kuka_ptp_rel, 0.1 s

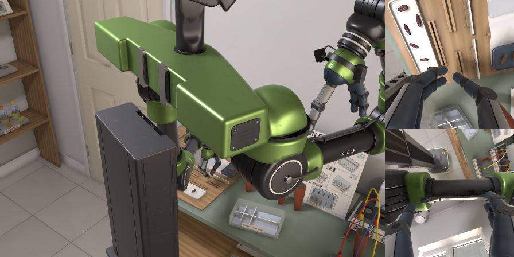R joints 4 80 131 3 109 -2, 245 -236 1645, 0 0 -100, 100 0 0, 126, tips 0 -75 146, 12 74 147, -12 74 147. L joints 43 3 85 27 -64 130, 429 493 938, -7 -1 -100, 100 0 -7, 9, tips 0 14 146, 12 -12 147, -12 -13 147. Torso joints 842. Base. Camera -432 -760 2128, 45 72 -54, 85 -53 0

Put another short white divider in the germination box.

L: PTP_REL {A1 0.95, A2 3.25, A3 -4.55, A4 -1.63, A5 2.35, A6 2.97}
L: GRIP(9.1)
